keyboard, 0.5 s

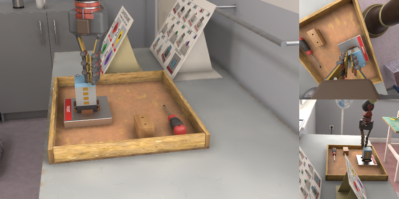R -158 359 995, -1 100 0, -98 -1 18, 7. Base. Camera 494, 0 40 92, 100 0 0

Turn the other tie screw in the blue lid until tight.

> z15
